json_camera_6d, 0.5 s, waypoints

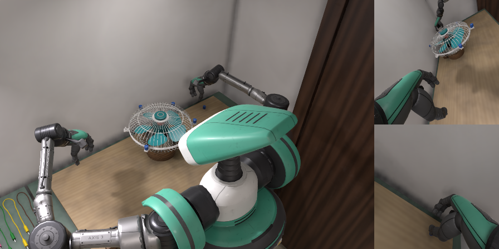R 49 -143 1726, -2 73 68, -61 -55 57, 28, tips 15 25 124, 24 68 125, 7 68 126, -10 40 66, -21 39 59. L -377 110 1243, -4 74 67, -34 62 -71, 60, tips 15 -9 125, 24 -84 126, 7 -84 125, -10 -40 66, -21 -40 59. Base. Camera 1159, 4 -74 -67
{"right": {"position": [0.049, -0.143, 1.726], "rotation": [-0.794, 0.401, -0.457, -0.608, -0.553, 0.570], "gripper": 0.028, "thumb": [0.015, 0.025, 0.124], "index": [0.024, 0.068, 0.125], "middle": [0.007, 0.068, 0.126], "ring": [-0.010, 0.040, 0.066], "little": [-0.021, 0.039, 0.059]}, "left": {"position": [-0.377, 0.110, 1.243], "rotation": [0.940, 0.252, -0.231, -0.340, 0.618, -0.709], "gripper": 0.060, "thumb": [0.015, -0.009, 0.125], "index": [0.024, -0.084, 0.126], "middle": [0.007, -0.084, 0.125], "ring": [-0.010, -0.040, 0.066], "little": [-0.021, -0.040, 0.059]}, "base": [0.000, 0.000, 0.000]}

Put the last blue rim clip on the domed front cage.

{"right": {"position": [0.093, -0.110, 1.795], "rotation": [-0.943, 0.180, -0.279, -0.328, -0.639, 0.696], "gripper": 0.028, "thumb": [0.015, 0.025, 0.124], "index": [0.024, 0.068, 0.125], "middle": [0.007, 0.068, 0.126], "ring": [-0.010, 0.040, 0.066], "little": [-0.021, 0.039, 0.059]}, "left": {"position": [-0.378, 0.110, 1.243], "rotation": [0.940, 0.252, -0.231, -0.340, 0.618, -0.709], "gripper": 0.060, "thumb": [0.015, -0.009, 0.125], "index": [0.024, -0.084, 0.126], "middle": [0.007, -0.084, 0.125], "ring": [-0.010, -0.040, 0.066], "little": [-0.021, -0.040, 0.060]}, "base": [0.000, 0.000, 0.000]}
